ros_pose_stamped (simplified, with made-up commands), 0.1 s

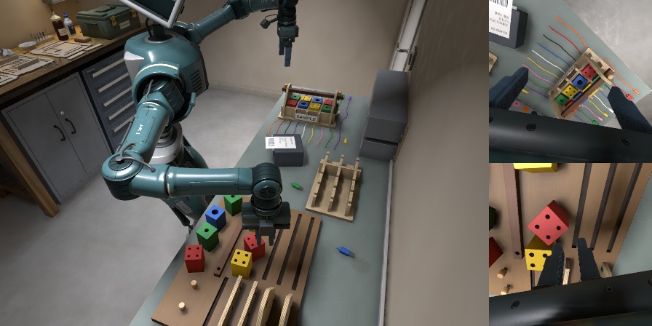R 300 -579 960, 0 0 -100, 100 -9 0, 20. L 468 110 1163, 0 0 -100, 0 100 0, 110. Base. Camera 232 -1022 1599, 4 76 -65, 100 -8 -3
right_pose: {position: {x: 0.2997, y: -0.5790, z: 0.9601}, orientation: {x: -0.738, y: -0.674, z: 0.002, w: 0.001}}
right_gripper: {position: 0.0198}
left_pose: {position: {x: 0.4677, y: 0.1101, z: 1.1627}, orientation: {x: 0.001, y: -1.000, z: 0.000, w: 0.000}}
left_gripper: {position: 0.1100}
base: {forward: 0.0000, left: 0.0000, turn_left: 0.000}

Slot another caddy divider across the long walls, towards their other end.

right_pose: {position: {x: 0.2647, y: -0.6193, z: 0.9621}, orientation: {x: -0.784, y: -0.621, z: 0.002, w: 0.001}}
left_pose: {position: {x: 0.4677, y: 0.1100, z: 1.1627}, orientation: {x: 0.001, y: -1.000, z: 0.000, w: 0.000}}
